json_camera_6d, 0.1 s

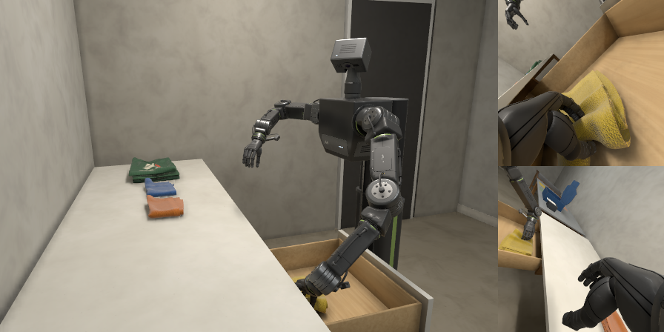R 24 -4 1531, -7 100 5, -42 2 -91, 53, tips 13 7 105, 18 72 105, 3 73 105, -10 73 102, -24 75 92. L 183 438 1102, -5 93 35, 29 35 -89, 42, tips 12 -14 104, 18 -68 105, 4 -68 105, -11 -64 102, -23 -66 92. Base. Camera 1372, -2 -97 -24
{"right": {"position": [0.024, -0.004, 1.531], "rotation": [0.903, 0.090, -0.420, -0.423, 0.017, -0.906], "gripper": 0.053, "thumb": [0.013, 0.007, 0.105], "index": [0.018, 0.072, 0.105], "middle": [0.003, 0.073, 0.105], "ring": [-0.010, 0.073, 0.102], "little": [-0.024, 0.075, 0.092]}, "left": {"position": [0.183, 0.438, 1.102], "rotation": [0.955, -0.061, 0.292, 0.294, 0.350, -0.889], "gripper": 0.042, "thumb": [0.012, -0.014, 0.104], "index": [0.018, -0.068, 0.105], "middle": [0.004, -0.068, 0.105], "ring": [-0.011, -0.064, 0.102], "little": [-0.023, -0.066, 0.092]}, "base": [0.000, 0.000, 0.000]}

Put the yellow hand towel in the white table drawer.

{"right": {"position": [0.024, -0.004, 1.531], "rotation": [0.903, 0.089, -0.421, -0.424, 0.018, -0.906], "gripper": 0.054, "thumb": [0.013, 0.006, 0.105], "index": [0.018, 0.072, 0.105], "middle": [0.003, 0.073, 0.105], "ring": [-0.010, 0.073, 0.102], "little": [-0.024, 0.076, 0.092]}, "left": {"position": [0.183, 0.438, 1.105], "rotation": [0.955, -0.068, 0.289, 0.295, 0.337, -0.894], "gripper": 0.050, "thumb": [0.013, -0.009, 0.104], "index": [0.018, -0.073, 0.105], "middle": [0.003, -0.070, 0.105], "ring": [-0.011, -0.070, 0.102], "little": [-0.023, -0.071, 0.092]}, "base": [0.000, 0.000, 0.000]}
